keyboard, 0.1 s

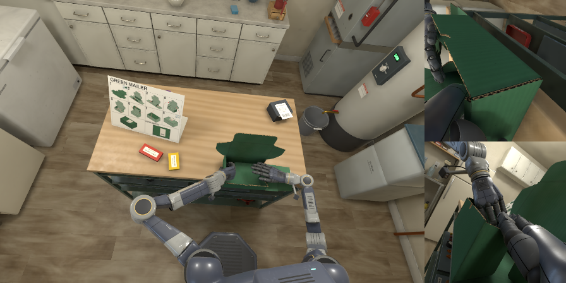R 365 1081 320, -64 76 3, -72 -62 30, 28, tips 50 105 74, 27 143 97, 4 154 102, -17 145 97, -39 123 85. L 160 1056 370, -12 69 72, -98 -20 3, 20, tips 15 -33 124, 21 -70 125, 4 -65 125, -13 -64 122, -27 -65 109. Base. Camera 1972, 8 89 45, 100 -9 0

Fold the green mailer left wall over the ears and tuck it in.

L> x2 thumb 0 1 0
